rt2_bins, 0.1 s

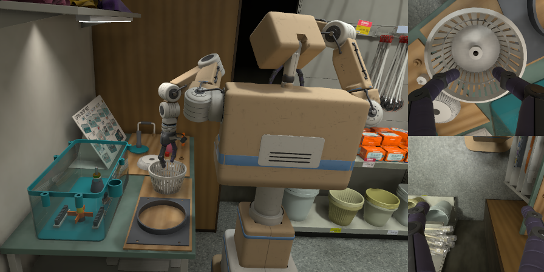R 390 -119 474, 0 0 -100, 0 100 0, 126, tips 0 -74 146, 0 74 147. L 234 388 133, 0 0 -100, -87 49 0, 46, tips 0 31 146, 0 -31 147. Base. Camera -902 317 711, 93 -6 -37, -4 -100 7

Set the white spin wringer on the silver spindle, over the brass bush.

0 128 128 128 128 128 128 0 128 128 128 128 128 128 128 128 125 128 128 128 162 128 128 128 128 128 128 128 128 128
